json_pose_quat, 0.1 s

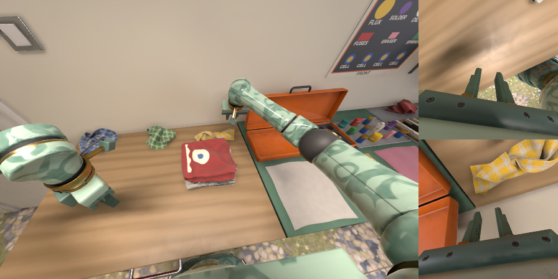R 679 -195 909, 43 -6 -90, 12 99 -1, 28. L 323 236 964, 1 -1 -100, -67 -74 0, 28. Base. Head -8 48. Camera 153 -11 1348, 66 -9 -74, -14 -99 0
{"right": {"position": [0.679, -0.195, 0.909], "rotation": [0.220, 0.060, 0.974, -0.017], "gripper": 0.028}, "left": {"position": [0.323, 0.236, 0.964], "rotation": [0.001, 0.933, -0.361, 0.005], "gripper": 0.028}, "base": [0.000, 0.000, 0.000], "head": [-0.139, 0.837]}

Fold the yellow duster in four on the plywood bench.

{"right": {"position": [0.691, -0.201, 0.887], "rotation": [0.240, 0.094, 0.966, -0.026], "gripper": 0.025}}
